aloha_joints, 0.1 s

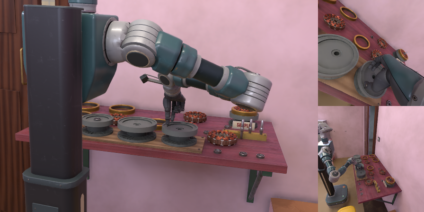R joints 44 60 -62 128 33 -74 64, 467 -159 102, 0 1 -100, 100 4 0, 40, tips 15 19 125, 24 75 125, 7 75 125, -10 40 66, -21 39 60. Torso joints 736. Base. Camera -814 -447 478, 94 24 -24, 26 -96 4
[0.775, 1.053, -1.086, 2.242, 0.571, -1.295, 1.110, 0.42, 0.015, 0.019, 0.125, 0.024, 0.075, 0.125, 0.007, 0.075, 0.125, -0.010, 0.040, 0.066, -0.021, 0.039, 0.060, 0.736, 0.000, 0.000, 0.000]

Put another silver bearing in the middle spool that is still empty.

[0.726, 1.200, -1.041, 2.232, 0.605, -1.204, 1.128, 0.42, 0.015, 0.019, 0.125, 0.023, 0.075, 0.126, 0.007, 0.075, 0.126, -0.010, 0.039, 0.066, -0.021, 0.039, 0.059, 0.736, 0.000, 0.000, 0.000]
